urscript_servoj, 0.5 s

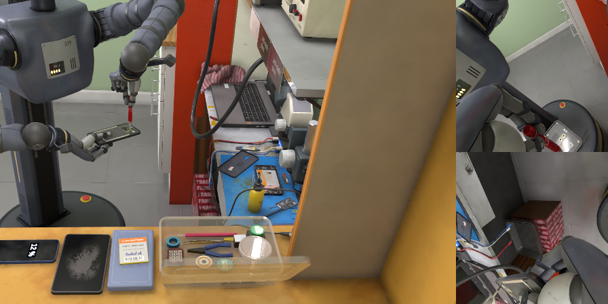R joints 49 66 -72 131 -85 27 -46, 391 -48 911, 8 99 15, 18 13 -98, 2, tips 16 36 124, 21 54 125, 5 52 125, -11 49 119, -27 49 109. L joints 118 3 -112 77 147 -111 -141, 413 18 1020, -5 3 -100, 88 -47 -6, 0, tips 15 -39 124, 24 -54 125, 6 -54 125, -10 -42 56, -22 -42 51. Torso joints 612. Camera 1371 -853 1711, -47 69 -55, 78 61 10
servoj([0.8531, 1.1537, -1.2624, 2.2855, -1.4774, 0.4792, -0.8062]) # right
rq_move(250) # right
set_thumb([0.016, 0.036, 0.124]) # right
set_index([0.021, 0.054, 0.125]) # right
set_middle([0.005, 0.052, 0.125]) # right
set_ring([-0.011, 0.049, 0.119]) # right
set_little([-0.027, 0.049, 0.109]) # right
servoj([2.0577, 0.0457, -1.9563, 1.3432, 2.5706, -1.9317, -2.4526]) # left
rq_move(255) # left
set_thumb([0.015, -0.039, 0.124]) # left
set_index([0.024, -0.054, 0.125]) # left
set_middle([0.006, -0.054, 0.125]) # left
set_ring([-0.010, -0.042, 0.056]) # left
set_little([-0.022, -0.042, 0.051]) # left
set_torso([0.612])

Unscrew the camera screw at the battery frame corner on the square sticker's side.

servoj([0.8498, 1.1522, -1.2613, 2.2852, -1.4726, 0.4726, -0.8136]) # right
rq_move(255) # right
set_thumb([0.020, 0.065, 0.111]) # right
set_index([0.019, 0.031, 0.114]) # right
set_middle([0.005, 0.048, 0.123]) # right
set_ring([-0.011, 0.047, 0.119]) # right
servoj([1.9904, 0.1614, -1.8957, 1.3569, 2.6383, -1.8253, -2.1265]) # left
set_thumb([0.017, -0.054, 0.119]) # left
set_index([0.022, -0.045, 0.122]) # left
set_middle([0.006, -0.047, 0.122]) # left
set_ring([-0.011, -0.042, 0.056]) # left
set_little([-0.021, -0.041, 0.051]) # left
